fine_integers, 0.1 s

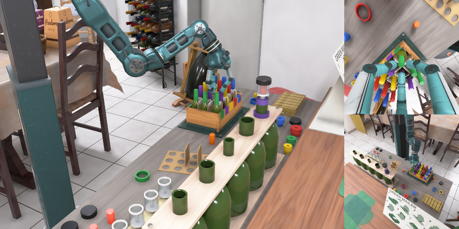R 535 -155 179, 0 0 -100, -74 67 1, 26, tips 0 -21 152, 18 11 153, -18 11 152. Base. Camera -242 -1294 751, 41 80 -44, 88 -47 -4
53473,-15457,17947,12669,-28728,-82,2576,0,-2126,15242,1832,1058,15274,-1829,1056,15247,0,0,0

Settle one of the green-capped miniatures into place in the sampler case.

53438,-15426,16311,12675,-28730,-65,2567,0,-2072,15241,1846,1008,15277,-1759,1000,15244,0,1,-3
